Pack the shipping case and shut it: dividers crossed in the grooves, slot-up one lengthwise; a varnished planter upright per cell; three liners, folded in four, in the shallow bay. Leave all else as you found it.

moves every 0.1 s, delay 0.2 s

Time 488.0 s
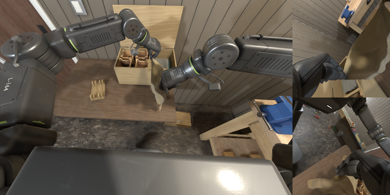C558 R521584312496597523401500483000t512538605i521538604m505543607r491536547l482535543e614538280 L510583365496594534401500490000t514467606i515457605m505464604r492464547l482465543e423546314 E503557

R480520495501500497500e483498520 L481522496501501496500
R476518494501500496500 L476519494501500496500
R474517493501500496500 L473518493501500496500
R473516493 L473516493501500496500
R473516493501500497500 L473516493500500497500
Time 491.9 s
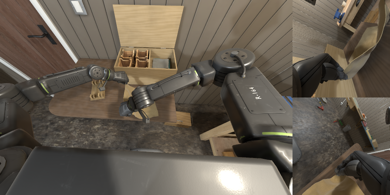C558 R478623303509596526402514483000t512538605i521538604m505544607r491536547l482535543e566554311 L467623356511592537401515492000t515467606i515457605m505465604r492464547l482465543e390567288 E503557

R502501500 L502500499e502498503
R504502501500500501500 L504501501
R506504502 L507503502501500501500
R508506503499500502500 L509506504501500502500
R510508504499500503500 L511508506500500504500
R512509505499500504500 L513509507500500505500
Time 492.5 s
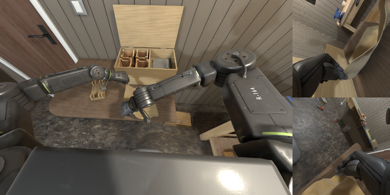C558 R480624304508596526402513483000t512538605i521538604m505544607r491536547l482535543e568555311 L468624357510592537401514492000t515467606i515457605m505465604r492464547l482465543e391567290 E503557

R514508505499500505500 L515509507500501505500
R516507505499500505500 L517507506501501506500
R517504505499500506500 L517504505501501506500
R518503504499500506500 L517501504501501507500
R519501504499500507500e527498491 L518499503501502508500
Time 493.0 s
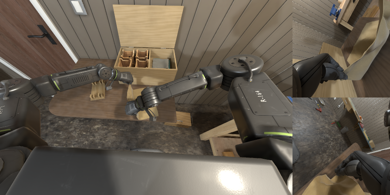C558 R485627306502597524402506483000t512538605i521538604m505544607r491536547l482535543e576558309 L474628360503593537400507493000t514467606i515457605m505465604r492464547l482465543e397568296 E503557

R520499503499500508500 L520498503501503509500
R522498504499500509500 L522497503502503510500e523494519
R523499504499500509500 L523498503502503511500e524491519
R525501504498500510500 L525500503502502511500
R526503504498500510500 L526502503503501512500
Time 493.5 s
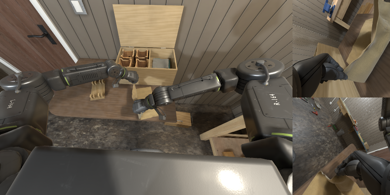C558 R492627308491597523402494483000t512538605i521538604m505543607r491536547l482535543e588558304 L482627362493592539400494496000t514467606i515457605m505465604r492464547l482465543e405566302 E503557

R526506504498500511500 L526505503503501512500
R525507504498500511500 L525507503504501512500
R523509503498500510500 L524509503503501512500
R522511503498500510500 L523509503503501511500
R521512504499500509500 L521511503503501510500
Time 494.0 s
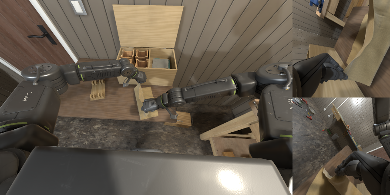C558 R503630310474595519404478483000t512538605i521538604m505543607r491536547l482535543e598554298 L492630365477587542403475497000t515467606i515457605m505464604r492464547l482465543e417565310 E503557

R520513504499500508500 L519513503503501510500
R518513503499500507500 L518514502503501509500
R516513502499500507500e499500501 L516513501502500508500
R514513501499500506500e504508498 L514513501502500507500
R512513501499500505500 L513513501502500507500
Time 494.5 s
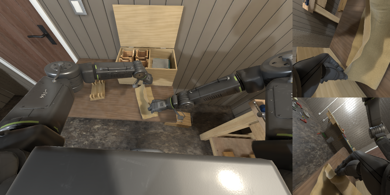C558 R510635312464592518407467484000t512538605i521538604m505543607r491536547l482535543e596548299 L499635366467583545407464497000t515467606i515457606m505464604r492464547l482465543e430567314 E503557

R511514500499500505500 L511513501502501506500
R510514501499500504500e502513498 L509513500501501505500
R508513500499500504500 L507512500501501504500
R506510500 L506510500
R504508500500500502500e502511498 L504507500501500502500
